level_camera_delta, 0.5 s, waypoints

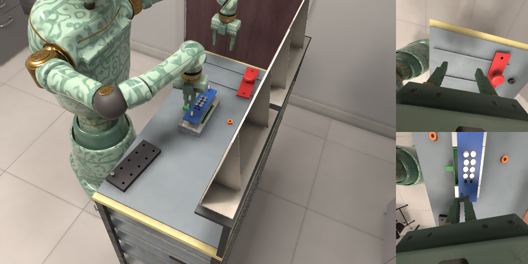R 8 843 827, -1 100 0, 98 1 -21, 12. L 146 855 1187, -1 100 0, 91 1 -42, 65. Base. Camera 984, 3 77 63, 100 -4 0

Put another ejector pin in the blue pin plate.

R520518520500501499497 L500499499501499499500 B500500500
